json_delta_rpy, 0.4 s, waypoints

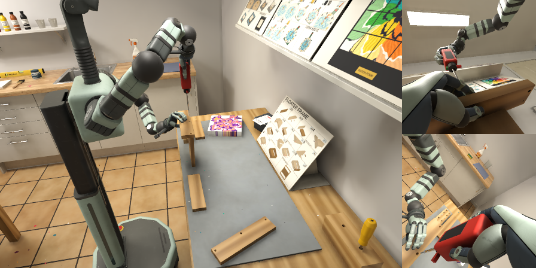R 430 -49 469, -3 0 -100, 17 99 -1, 35, tips 13 13 104, 17 61 105, 3 61 105, -11 60 102. L 398 -45 235, 48 -88 -4, -6 1 -100, 12, tips 14 -26 104, 19 -50 106, 3 -51 104, -10 -52 102. Base. Camera 185 -1081 816, 24 82 -53, 95 -32 -7

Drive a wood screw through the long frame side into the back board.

{"right": {"position": {"x": -1.4, "y": -2.7, "z": 2.5}, "grip": 0.25, "thumb": {"thumb_x": 5.5, "thumb_y": 53.0, "thumb_z": -29.0}, "index": {"index_x": -0.2, "index_y": -31.9, "index_z": -14.9}, "middle": {"middle_x": 0.7, "middle_y": -15.9, "middle_z": -5.3}, "ring": {"ring_x": 2.0, "ring_y": -8.8, "ring_z": -2.3}}, "left": {"position": {"x": -0.3, "y": 0.0, "z": 0.3}, "grip": 0.00, "thumb": {"thumb_x": 2.8, "thumb_y": -27.1, "thumb_z": -12.0}, "index": {"index_x": -1.9, "index_y": 16.1, "index_z": -7.2}, "middle": {"middle_x": 0.4, "middle_y": 5.3, "middle_z": -2.4}, "ring": {"ring_x": 0.2, "ring_y": 2.9, "ring_z": -0.9}}}
